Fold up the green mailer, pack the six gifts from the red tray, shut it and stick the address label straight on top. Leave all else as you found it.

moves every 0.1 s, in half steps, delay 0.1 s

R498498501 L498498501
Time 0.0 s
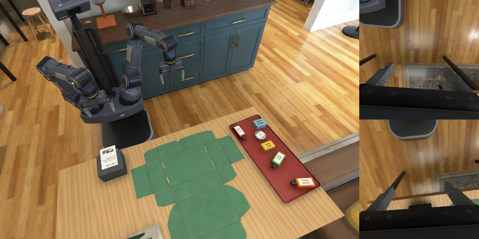C552 R388684410500600500596500527110e325641454 L480685468500600500596500527110e428637526

R498496501 L498494501
R498486501e500488500 L498486501e500488500
R497472502e498472501 L496472501e500472500
R497462502e500460500 L497460502e500460500
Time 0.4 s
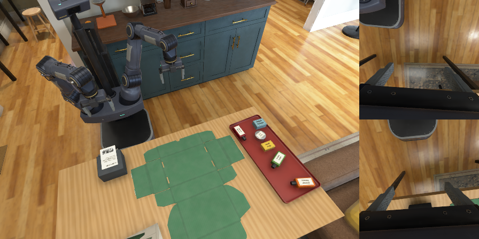C552 R389682410500600500596500527110e326640454 L480683468500600500596500527110e428636526

R497452500e502458499 L498450501e500458500
R497446500e503458498 L498444501e502458499
R498450501e502458499 L498450501e502458499
R497454502e500458500 L497454502e500458500
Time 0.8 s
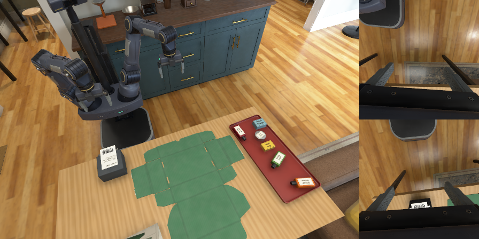C552 R388672410500600500596500527110e326631454 L480673468500600500596500527110e428627526

R498454501e500458500 L497456502e500458500
R498456501e500460500 L497458502e500460500
R498462501e500460500 L498460501e499460498
R496462501e498458501 L497458500e499458498
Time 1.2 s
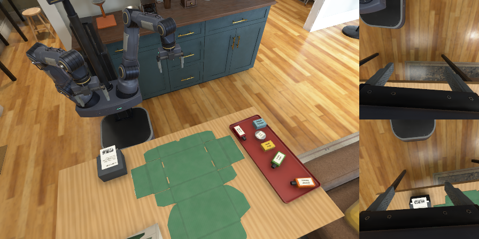C552 R389664410500600500596500527110e326623454 L480665468500600500596500527110e428618526

R496458501e500458500 L497456500e500458500
R498454501e500458500 L497456502e500458500
R498456501e500458500 L497458502e500458500
R497458502e500458500 L498458501e500458500
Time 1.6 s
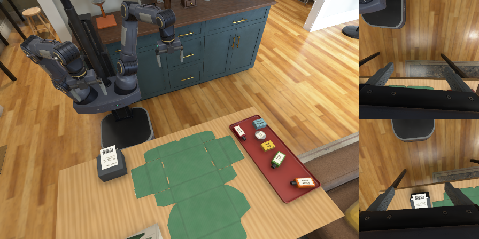C552 R389654410500600500596500527110e326613454 L480654468500600500596500527110e428609526

R497458502e500458500 L498456501e500458500
R498464501e497456500 L498462501e500458500
R498478501e497464500 L497476502e498466501
R496488501
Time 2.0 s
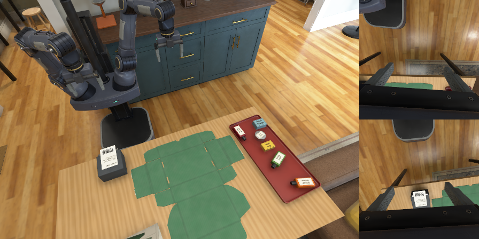C552 R389646410500600500596500527110e326604454 L480647468500600500596500527110e428600526

hold
hold
R498498501
hold
hold
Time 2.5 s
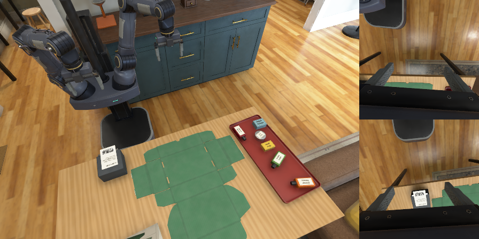C552 R389645410500600500596500527110e326602454 L480646468500600500596500527110e428597526

B503504500
B508510501
B513518502
B519525503
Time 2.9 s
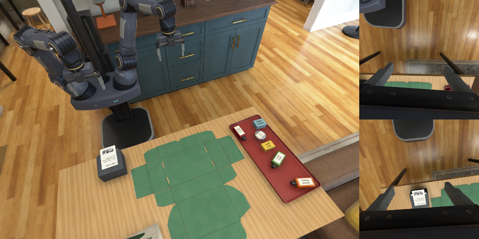C552 R391645409500600500596500527110e328602453 L483646467500600500596500527110e430597525

B523531503
B528537503
B532543504
B535548505
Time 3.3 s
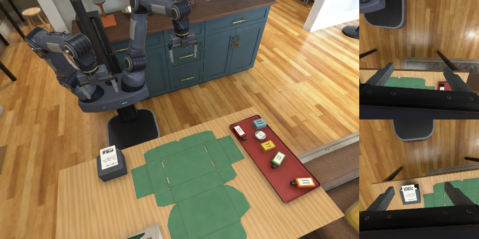C552 R409645403500600500596500528110e343602447 L500646461500600500596500528110e445597520

B538552505
B540555505
B541556506
B542557506
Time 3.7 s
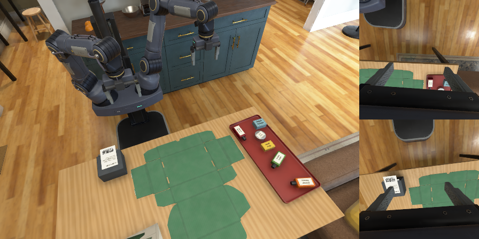C552 R434645395500600500596500529110e370602438 L523646455500600500596500529110e470597512

B542556506
B541555505
B540553505
B536549505
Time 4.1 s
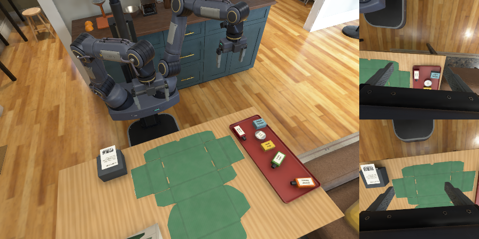C552 R468645385500600500595500531110e399602427 L556646446500600500595500531110e499597503

B533545505
B529539504
B526535503
B521529502
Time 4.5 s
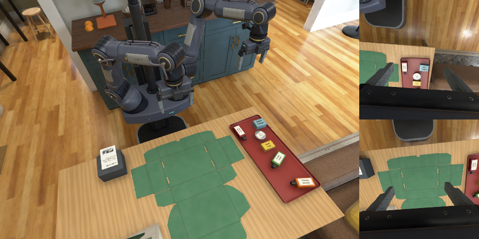C552 R488645379500600500595500532110e423602419 L576646441500600500595500532110e521597497

B516522502
B510513502
B505506501
hold
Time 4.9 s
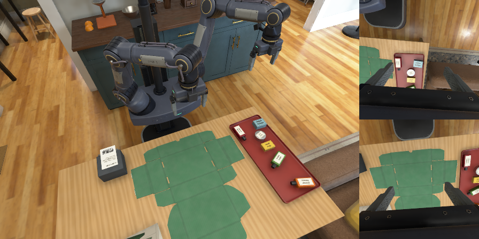C552 R501645375499600500594500533110e435602415 L589646438500600500594500533110e533597493

hold
hold
R499516493499500498480 L476516496498500497460
R499534483497500500500 L448534493493500495460
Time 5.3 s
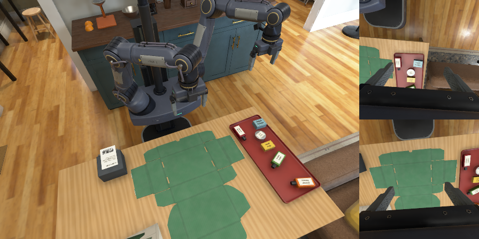C552 R501646375500600500595500533110e435602415 L588646438500600500594500533110e533597493

R496552473497498500500 L421548491491500492460
R499564467496498498500 L408560487488500492500
R498572463495498497500 L399568486488500492460
R498572463493498498500 L398568484488500492460
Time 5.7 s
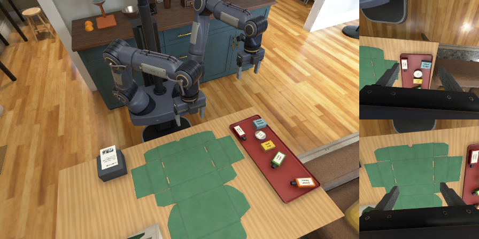C552 R501658368500600498594500534090e435603413 L571658435506600493594496533077e525598503

R498570463493500498500 L398566484488500492460
R500570464495500497500 L398568484488500492460
R500570464495498497500 L399568486488500492460
R500570464 L399566486488500492500
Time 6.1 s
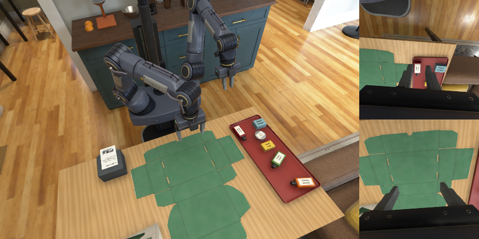C552 R502674360502600494594500534090e436605409 L550674432514598485594492534019e519600513

R500570464494498499500 L399566486487500493500
R501570463493498498500 L399568486487502493500
R500568464495498497500 L402564486488502492500
R499564467495500497500 L408560487488500492500
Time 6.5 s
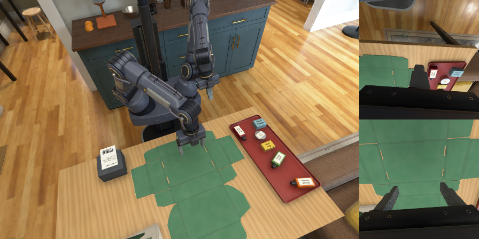C552 R502688353503600491593501536090e440609404 L531687429519595477593489534000e519601515

R499552473496500498500 L422552488491500495500
R499536483497498500500 L444536491495500497500
R499528486497498500500 L454528493496500498500
R500528487497500500500 L457528494496500498500
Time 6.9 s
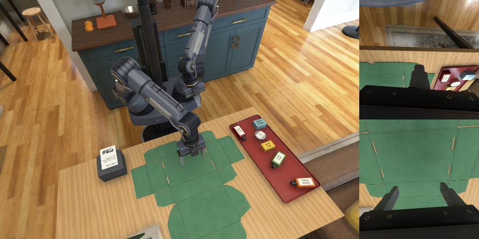C552 R502700347504599488593501537090e442613400 L514698426525592471593486535000e528598501

R500528484497500500500 L457528494493500498500
R501534482496500498500 L450530489492500496500
R499538480 L443536489491500495500
R498538481497498500500 L438540490492500493500
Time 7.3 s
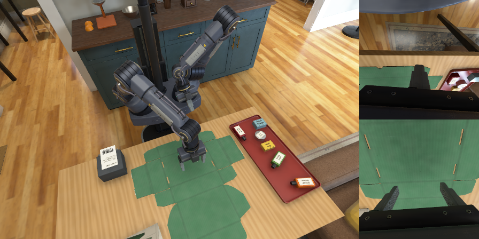C552 R503707343505599486593501537090e444616397 L504705424527590467592485535000e546602468

R498540481496498498500 L438540493493500495500
R499540480 L441538493493500495500
R499528486 L458526495495500497500
R501512494 L479512499496500498500
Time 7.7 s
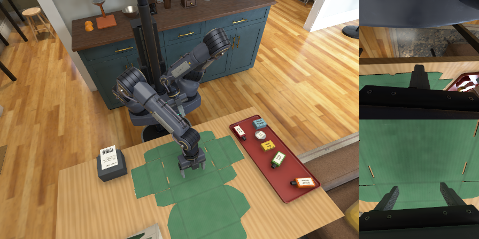C552 R503716338506599484593501537090e447620393 L492714422531587462592483536000e532609435

hold
hold
R498498501
hold
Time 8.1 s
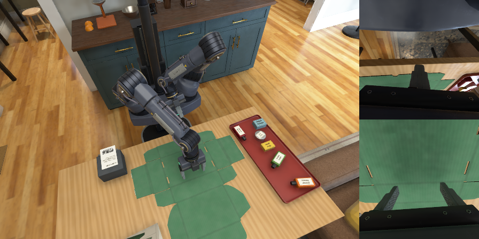C552 R503717338506599484593501537090e447622393 L491714422531587461592483536000e527611431

hold
R498496501 L498498501
hold
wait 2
R500510503 L500498503
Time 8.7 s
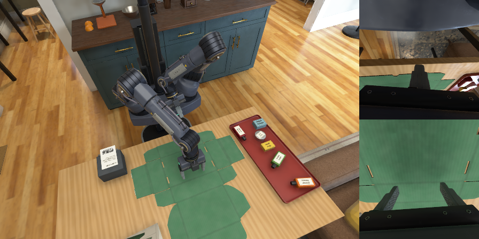C552 R502717338506599484593501537090e447621393 L490714422531587461592483536000e527611431

R498524504
R497534502 L498496501
R498536501
R500534500 L498496501
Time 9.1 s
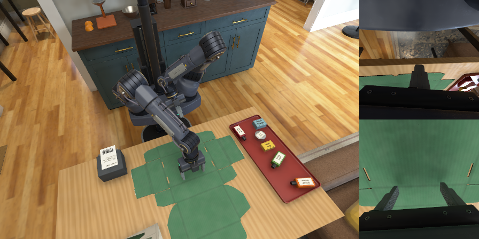C552 R502720338506599484593501537090e448623392 L491714422531587461592483536000e528610431

R498526504 L498496501
R494512515 L498500501
R487510531 L498506501
R479510550 L498512501
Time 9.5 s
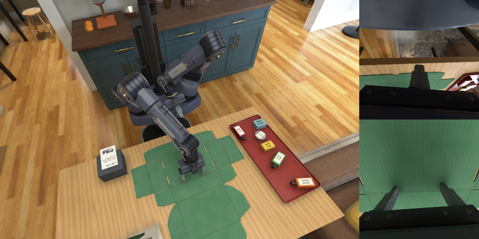C552 R502726338507598483593500537090e449624391 L490714422531587461592483536000e528610432

R473510562501498502500 L498514501
R471510566 L500516503
R471510569 L501516502
R471510569 L498516501e495514478
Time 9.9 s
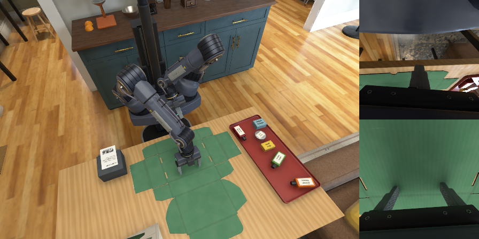C552 R498725349507598482592500538090e446618396 L490717422531587461592483536000e525612428

R472510568 L498514501
R475510556502500503500 L498512501
R482510542 L500508503
L498504501
